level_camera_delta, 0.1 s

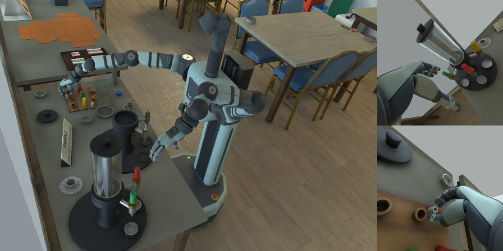R -538 1163 1451, 0 100 -1, -100 0 2, 26, tips 12 20 104, 20 59 105, 6 59 105, -8 34 55. L 40 799 740, 0 100 1, 85 0 53, 81, tips 13 10 103, 18 -89 104, 3 -89 105, -11 -90 102. Base. Camera 1939, 10 66 74, 99 -16 0

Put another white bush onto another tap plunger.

R500506500500500500500t500500500i500500500m500500500r500500499 L500500500500500500500 B500500500
